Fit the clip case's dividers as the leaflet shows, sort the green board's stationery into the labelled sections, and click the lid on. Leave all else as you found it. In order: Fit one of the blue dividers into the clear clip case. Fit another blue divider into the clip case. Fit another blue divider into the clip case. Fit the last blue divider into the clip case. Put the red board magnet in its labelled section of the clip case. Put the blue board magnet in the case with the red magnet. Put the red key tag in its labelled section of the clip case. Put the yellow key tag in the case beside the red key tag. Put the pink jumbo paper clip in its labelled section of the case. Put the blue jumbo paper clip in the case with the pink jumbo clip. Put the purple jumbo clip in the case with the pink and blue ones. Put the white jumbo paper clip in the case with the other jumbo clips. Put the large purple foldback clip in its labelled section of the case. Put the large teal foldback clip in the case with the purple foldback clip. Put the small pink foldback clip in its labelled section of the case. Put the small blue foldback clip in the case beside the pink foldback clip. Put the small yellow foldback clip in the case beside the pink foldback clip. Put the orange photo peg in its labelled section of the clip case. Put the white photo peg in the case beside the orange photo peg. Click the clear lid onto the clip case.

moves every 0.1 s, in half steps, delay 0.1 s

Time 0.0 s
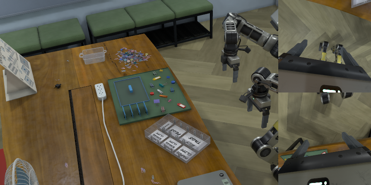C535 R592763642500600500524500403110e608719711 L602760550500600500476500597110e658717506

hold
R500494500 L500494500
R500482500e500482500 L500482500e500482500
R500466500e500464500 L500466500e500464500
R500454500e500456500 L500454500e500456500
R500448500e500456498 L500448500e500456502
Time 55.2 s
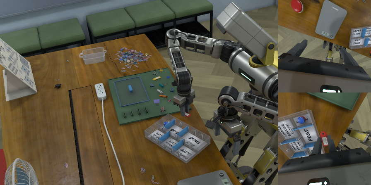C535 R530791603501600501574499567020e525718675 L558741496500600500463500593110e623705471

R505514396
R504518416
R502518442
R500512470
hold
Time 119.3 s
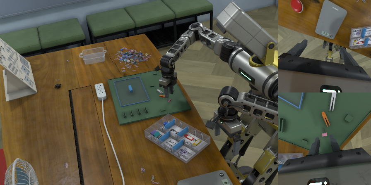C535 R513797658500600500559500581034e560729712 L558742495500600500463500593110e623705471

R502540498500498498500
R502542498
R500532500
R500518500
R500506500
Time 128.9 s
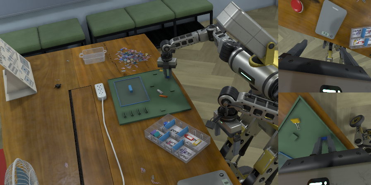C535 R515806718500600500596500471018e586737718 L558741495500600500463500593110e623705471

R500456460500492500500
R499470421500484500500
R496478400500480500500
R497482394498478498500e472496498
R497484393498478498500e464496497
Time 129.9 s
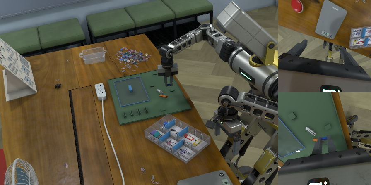C535 R514792673500600501600500502018e572733716 L558741496500600500463500593110e623705471

R499494395498478500500
R497494393498478500500
R497496393500478500500
R495496392500478500500e413468433
R497496393498478500500e419468428
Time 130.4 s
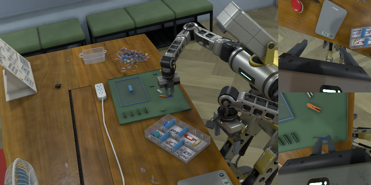C535 R513791640500600501597499525018e543724701 L558742496500600500463500593110e623705471

R497496393498480502500e426474421
R497500393498480500500
R497502393498478500500
R497502393498478500500
R497504393500478502500
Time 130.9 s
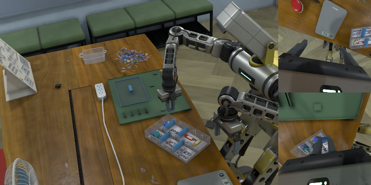C535 R512791613501600500591499542018e528719682 L558742495500600500463500593110e623705471

R497506393500478502500e463494394
R497508393498478500500
R497510394498478500500
R498512399500480500500
R498512417500484502500
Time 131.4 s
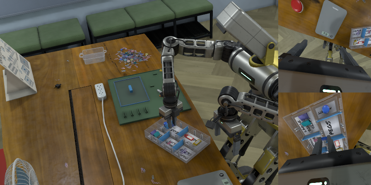C535 R512793583501600500580499561018e518719653 L558741496500600500463500593110e623705471

R496510441498488502500
R496506469
R499502492500498500500
hold
hold
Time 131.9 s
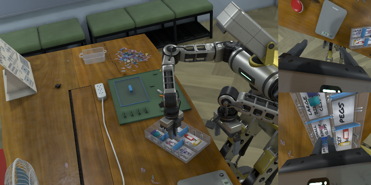C535 R511795570500600500573500568018e518722639 L558741496500600500463500593110e623705471

hold
hold
R500520500
R500542500
R500550500
R500544502500500502500
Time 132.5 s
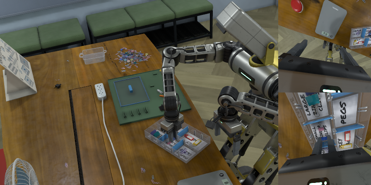C535 R511801570500600500573499568018e518724639 L558742495500600500463500593110e623705471

R500532500
R500520500498500500510
R500510500500500500507
R500502500500500500500
hold
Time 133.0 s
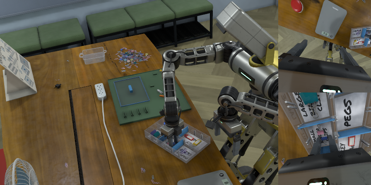C535 R511807570500600500573500568025e518728638 L558741496500600500463500593110e623705471

hold
hold
R500484500
R500464500
R500450500
R501446508500502500500
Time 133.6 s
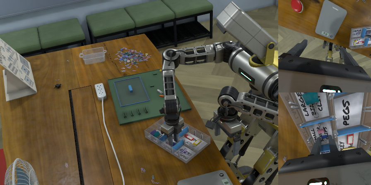C535 R511803570500600500573500568025e517726638 L558741495500600500463500593110e623705471

R498460544500510500500
R496480584500516500503e503476581
R495490604500520500500
R497492605500522498500
R497496605502522498500
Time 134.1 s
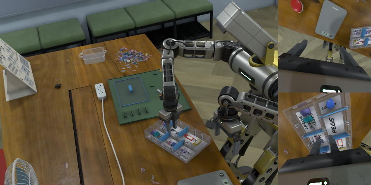C535 R511794585499600499580501560028e518720655 L558741496500600500463500593110e623705471

R495498606502522500500
R495496606500522500500
R497496605500522500500
R497498605502520498500e552504588
R495500606502520498503e559506583
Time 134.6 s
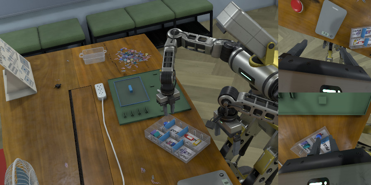C535 R510793615499600499591501541028e528721683 L558741496500600500463500593110e623705471

R495500604500522500500e567514582
R497500605500522500500
R497500607502522500500
R495500604502522500500
R495500604500522500500
